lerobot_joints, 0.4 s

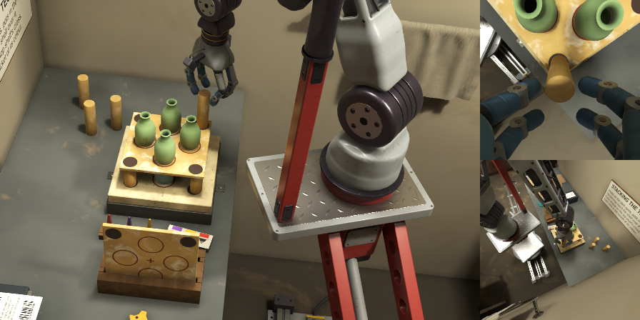R joints -36 24 131 -1 25 2, 553 240 988, 1 0 -100, 81 58 1, 37, tips 19 -26 147, 18 26 147, -18 25 147, -18 -25 147. Torso joints 511. Base. Camera -679 616 2054, 66 -25 -70, -27 -96 9
{"j1.pos": -36.4, "j2.pos": 23.8, "j3.pos": 131.0, "j4.pos": -0.7, "j5.pos": 24.6, "j6.pos": 1.6, "grip.pos": 29, "thumb_x.pos": 18.5, "thumb_y.pos": -26.2, "thumb_z.pos": 147.1, "index_x.pos": 18.4, "index_y.pos": 26.3, "index_z.pos": 147.0, "middle_x.pos": -18.4, "middle_y.pos": 24.9, "middle_z.pos": 146.5, "ring_x.pos": -18.4, "ring_y.pos": -25.2, "ring_z.pos": 146.6, "t1.pos": 510.6, "forward.pos": 0.0, "left.pos": 0.0, "turn_left.pos": 0.0}

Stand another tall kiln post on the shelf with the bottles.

{"j1.pos": -37.0, "j2.pos": 21.2, "j3.pos": 126.2, "j4.pos": -0.6, "j5.pos": 32.1, "j6.pos": 2.0, "grip.pos": 30, "thumb_x.pos": 18.5, "thumb_y.pos": -26.8, "thumb_z.pos": 146.8, "index_x.pos": 18.4, "index_y.pos": 26.3, "index_z.pos": 146.8, "middle_x.pos": -18.4, "middle_y.pos": 25.8, "middle_z.pos": 146.5, "ring_x.pos": -18.4, "ring_y.pos": -26.7, "ring_z.pos": 146.6, "t1.pos": 510.6, "forward.pos": -0.1, "left.pos": 0.1, "turn_left.pos": 0.0}
